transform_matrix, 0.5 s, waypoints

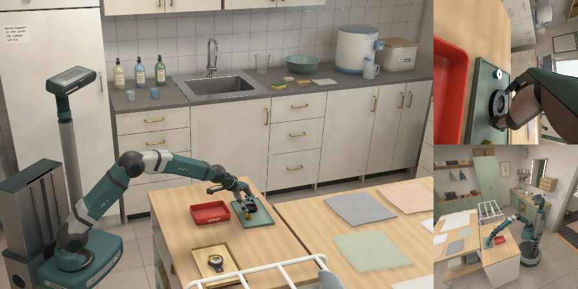R 540 545 24, 54 -4 -84, 8 100 0, 36, tips 15 12 124, 15 81 126, 6 44 72. Base. Camera 1115 -1051 1104, -38 82 -42, 91 42 0
matrix: -0.839 0.083 0.537 0.540 0.070 0.997 -0.044 0.545 -0.539 0.001 -0.842 0.024; gripper: 0.036; thumb: 0.015 0.012 0.124; index: 0.015 0.081 0.126; middle: 0.006 0.044 0.072
base: 0.000 0.000 0.000

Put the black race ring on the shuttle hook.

matrix: -0.893 0.235 0.384 0.542 0.218 0.972 -0.089 0.544 -0.394 0.005 -0.919 0.025; gripper: 0.021; thumb: 0.015 0.016 0.124; index: 0.015 0.078 0.126; middle: 0.007 0.044 0.069
